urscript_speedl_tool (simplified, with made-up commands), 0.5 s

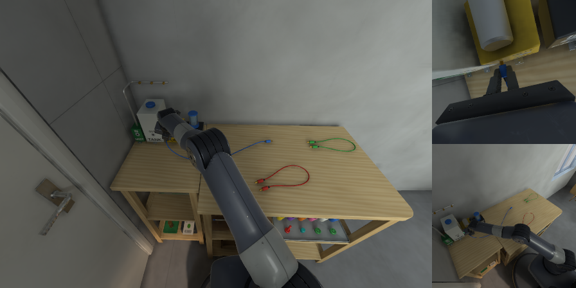R -258 594 672, -26 86 43, 95 30 -3, 14. Base. Camera 658, 0 69 72, 100 0 0

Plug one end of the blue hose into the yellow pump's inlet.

speedl(in_tool([0.011, 0.002, 0.003, 0.00, 0.04, 0.00]), a=5)
rq_move(255)
set_base([0.000, 0.000, 0.000])
